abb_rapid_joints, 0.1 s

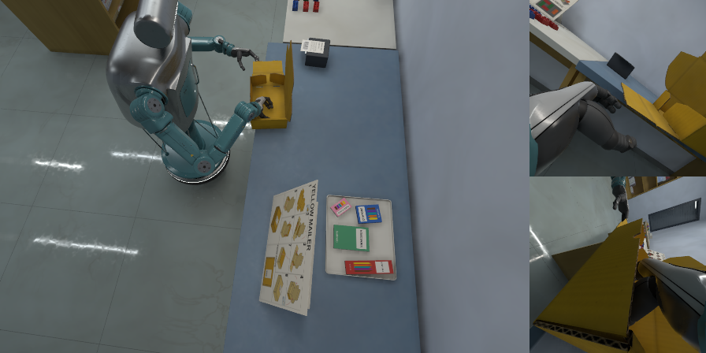R joints 50 23 -43 112 49 -68 -47, 532 -22 798, 51 8 -86, -5 100 6, 50, tips 13 15 124, 21 79 125, 4 79 126. L joints -26 14 24 117 113 -36 -9, 389 290 756, 50 -85 -18, -86 -50 0, 62, tips 15 -8 125, 21 -85 126, 4 -86 125. Torso joints 178. Base. Camera 646 -769 1920, -7 35 -93, 99 13 -3
T_ROB_R: MoveAbsJ [49.7,23.1,-43.2,111.9,49.1,-68.4,-46.7], vmax, fine, tool0;
T_ROB_R: g_MoveTo 49.6;
T_ROB_R: Set_thumb [13.4,14.8,123.9];
T_ROB_R: Set_index [20.9,79.2,125.1];
T_ROB_R: Set_middle [4.3,79.5,125.7];
T_ROB_L: MoveAbsJ [-26.2,14.5,23.9,116.5,113.4,-35.9,-8.7], vmax, fine, tool0;
T_ROB_L: g_MoveTo 61.8;
T_ROB_L: Set_thumb [15.2,-8.4,124.6];
T_ROB_L: Set_index [21.2,-84.9,125.5];
T_ROB_L: Set_middle [4.2,-85.5,125.2];
Set_torso [178.3];
Set_base [0.0,0.0,0.0];

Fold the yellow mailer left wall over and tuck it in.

T_ROB_R: MoveAbsJ [49.2,23.1,-43.6,110.4,49.6,-67.7,-47.8], vmax, fine, tool0;
T_ROB_R: g_MoveTo 51.5;
T_ROB_R: Set_thumb [21.4,12.7,124.9];
T_ROB_R: Set_index [22.7,79.9,125.5];
T_ROB_R: Set_middle [4.3,79.4,125.7];
T_ROB_L: MoveAbsJ [-25.4,14.8,19.6,117.9,110.3,-31.6,-7.5], vmax, fine, tool0;
T_ROB_L: g_MoveTo 62.3;
T_ROB_L: Set_thumb [15.5,-7.9,124.6];
T_ROB_L: Set_index [21.1,-85.1,125.5];
T_ROB_L: Set_middle [4.2,-86.1,125.4];
